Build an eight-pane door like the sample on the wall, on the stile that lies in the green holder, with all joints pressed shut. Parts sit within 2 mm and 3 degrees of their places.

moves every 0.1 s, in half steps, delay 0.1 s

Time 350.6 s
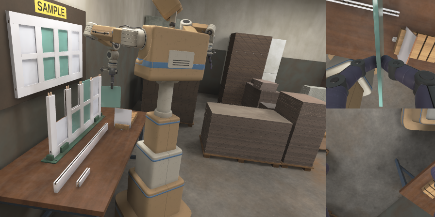C518 R591540691500600500417500444126t500426646i500574647e540464689 L411589628501600498480502598000t500506645i500491646e388495589

B468524522
B477518516
B487510509
hold
hold
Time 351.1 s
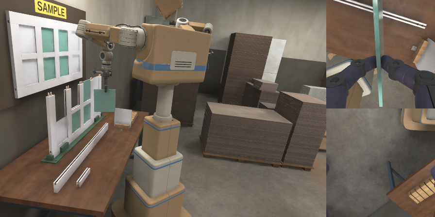C518 R582540678500600500421500438126t500426646i500574647e531464673 L407589603501600498473502596000t500506645i500491646e388495563

hold
hold
hold
hold
hold
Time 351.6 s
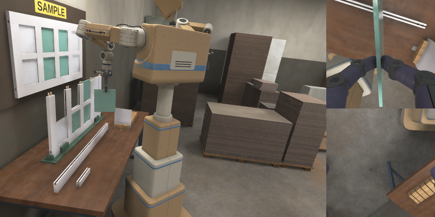C518 R583540679500600500421500438126t500426646i500574647e532464672 L408589604501600497473503596000t500506645i500491646e388495562

hold
hold
hold
L494486494500492500500
L481472491500484500500
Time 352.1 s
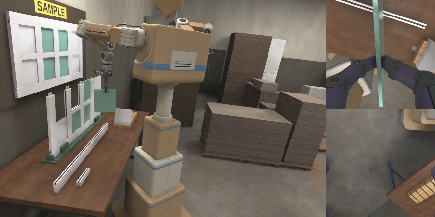C518 R583540679500600500421500438126t500426646i500574647e532464672 L408589604501600497473503596000t500506645i500492646e388495562

L465448488500468500500e492460476
L449430483498454500500e494440470
L433410480498442500500e495430460
L426402479498436500500e501430462
L422394479498434500500e508428463
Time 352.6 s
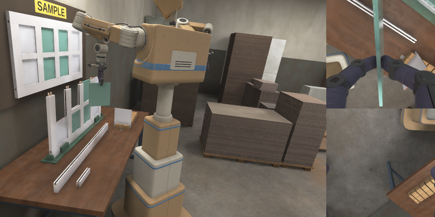C518 R583540679500600500421500438126t500426646i500574647e532464672 L397576601502600497444503583000t500506645i500491646e386484555

L420392479498436500500e514430473
L420394479498438500500e521436485
L418390479498440500500t500472481i500544464e528438498
L422394479498446500500e535440516
L427402483498452500500e536452534
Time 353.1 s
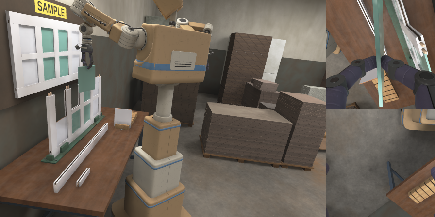C518 R583540679500600500421500438126t500426646i500574647e532464672 L376549596504600498408504539000t500506645i500492646e390466546

L435420486498460500500e533470548
L445446490498470502500
L461484493498484502500
L476514496498492502500
L490530497
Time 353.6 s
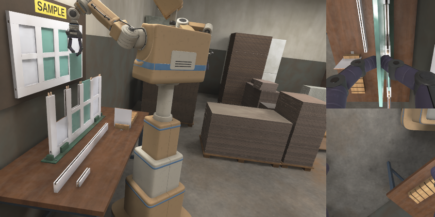C518 R583540679500600500421500438126t500426646i500574647e532464673 L360532593505600499400505508000t500506645i500492646e396460554

L498528496
L502516496
hold
hold
hold
